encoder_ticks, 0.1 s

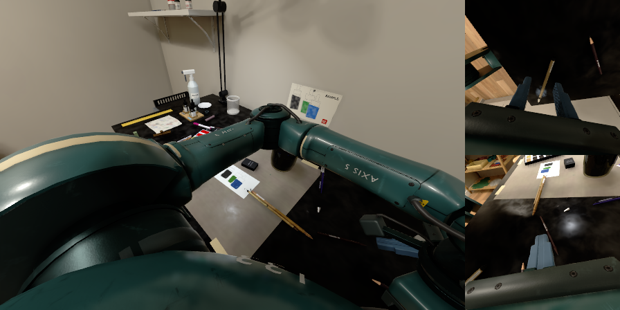R joints 70 47 -85 88 -45 65 -86, 442 -92 73, -27 80 -54, 95 32 0, 0. L joints 85 2 -82 108 -88 83 163, 272 -120 137, -15 -24 -96, 85 -52 0, 40. Torso joints 291. Base. Head 46 41. Camera 88 60 476, 52 54 -66, 72 -70 0
2845,2578,1085,3048,1536,2791,1074,0,3012,2075,1115,3274,1046,2995,3908,40,291,0,0,2048,2569,2519

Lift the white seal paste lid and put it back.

2845,2578,1085,3049,1535,2791,1075,0,3041,2189,1141,3362,1091,3046,3890,40,291,0,0,2048,2569,2519
